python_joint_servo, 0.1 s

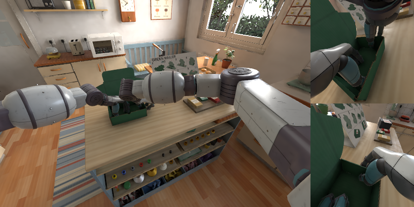R joints 108 33 -96 95 51 -99 156, 820 -157 37, 35 12 -93, 9 -99 -9, 10, tips 20 43 152, 31 72 153, 6 73 152. L joints 111 33 -101 89 79 -37 23, 808 -21 25, -6 -13 -99, -76 65 -4, 60, tips 22 -18 153, 30 -98 155, 6 -98 154. Torso joints 459. Base. Head -19 38. Camera 206 -28 550, 75 -26 -61, -33 -95 0
right.servo_j([1.885, 0.570, -1.683, 1.649, 0.891, -1.725, 2.717])
right.gripper.move(0.010)
right.move_thumb(0.020, 0.043, 0.152)
right.move_index(0.031, 0.072, 0.153)
right.move_middle(0.006, 0.073, 0.152)
left.servo_j([1.931, 0.569, -1.762, 1.552, 1.384, -0.644, 0.399])
left.gripper.move(0.060)
left.move_thumb(0.022, -0.018, 0.153)
left.move_index(0.030, -0.098, 0.155)
left.move_middle(0.006, -0.098, 0.154)
torso.move(0.459)
base.move(0.000, 0.000, 0.000)
head.move(-0.331, 0.661)

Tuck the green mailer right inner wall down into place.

right.servo_j([1.882, 0.572, -1.681, 1.643, 0.886, -1.717, 2.710])
right.gripper.move(0.000)
right.move_thumb(0.025, 0.075, 0.138)
right.move_index(0.030, 0.054, 0.146)
right.move_middle(0.006, 0.067, 0.150)
left.servo_j([1.907, 0.573, -1.766, 1.549, 1.362, -0.608, 0.404])
left.gripper.move(0.063)
left.move_thumb(0.022, -0.015, 0.154)
left.move_index(0.029, -0.098, 0.154)
left.move_middle(0.006, -0.099, 0.155)
head.move(-0.330, 0.661)
